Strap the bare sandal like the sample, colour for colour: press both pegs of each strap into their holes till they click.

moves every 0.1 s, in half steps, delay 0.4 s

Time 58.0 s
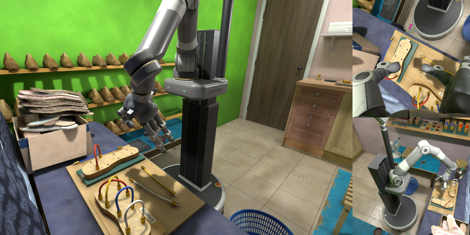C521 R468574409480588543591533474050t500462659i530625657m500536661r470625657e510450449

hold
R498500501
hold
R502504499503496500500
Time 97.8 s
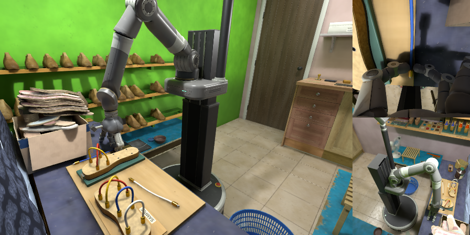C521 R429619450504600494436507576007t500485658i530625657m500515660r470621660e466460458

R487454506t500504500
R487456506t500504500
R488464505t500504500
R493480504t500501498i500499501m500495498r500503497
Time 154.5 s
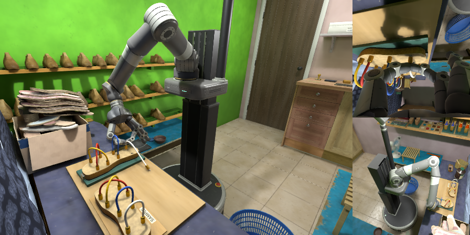C521 R446602436531580449586500552000t500487659i530594677m500506662r470595676e487478436

R503522497
R505524496
R505524496
R505514496t500515491m500475484
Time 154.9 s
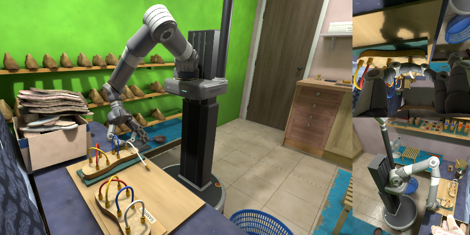C521 R446604437531580449586500552000t500487659i530594677m500506662r470595676e486479436

R504504499
R503498500
R501496502
R500498500t500516490
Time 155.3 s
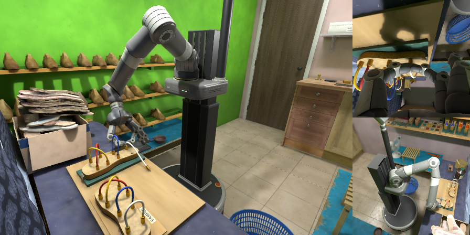C521 R446605437530580448586500551000t500487658i530594677m500507660r470595676e485480436

hold
hold
hold
hold
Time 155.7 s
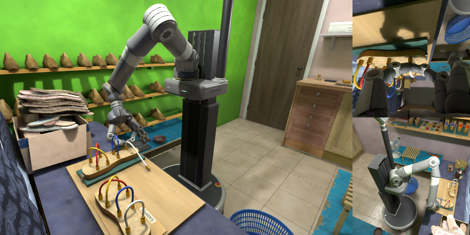C521 R446603437531580449586500552000t500487659i530594677m500506662r470595676e486478437

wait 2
R500506500
R502512499
R502516499
R503520497e501522492
R503526497
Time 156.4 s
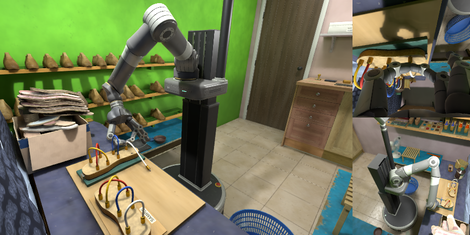C521 R446603437531581449586500552000t500487659i530594677m500506662r470595676e486478437

R503528497
R505528496
hold
R506516498503498500500
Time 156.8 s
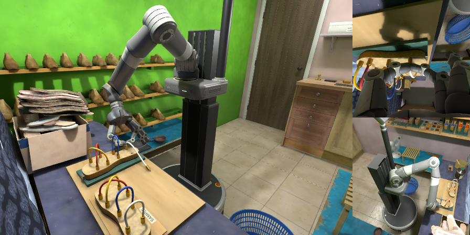C521 R446604437531580449586500551000t500487659i530594677m500506661r470595676e486480436

R506504498
R504496499
R501494502
hold
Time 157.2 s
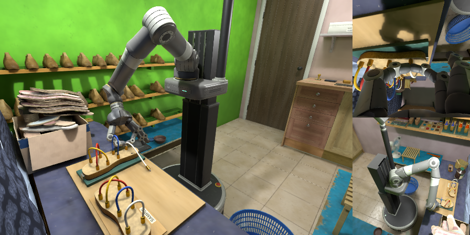C521 R446605437530580448586501551000t500487658i530594677m500507660r470595676e485480436

hold
hold
hold
hold
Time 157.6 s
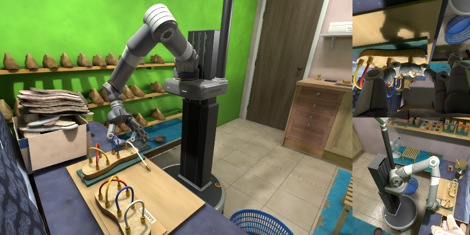C521 R446603437531581449585500552000t500487659i530594677m500506662r470595676e487478436

R500500500t500512491i500503498m500480485r500502499
Rt500498497i500515492m500499494r500514492
R500500500t500482501i500522487m500521499r500524486
R498498501t500477500i500526482m500529500r500522486
R497494505t500478502i500517487m500528503r500516489
R493488514i500510492r500506495
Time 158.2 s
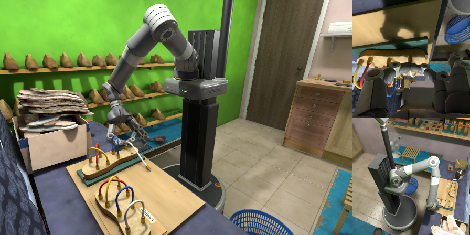C521 R446603437531581450585500552000t500487659i530596676m500506662r470596676e487478436

R490472519t500494500r500505496
R487454522r500504496
R491430514r500502498
R498414504500498500500r500503497e528436526
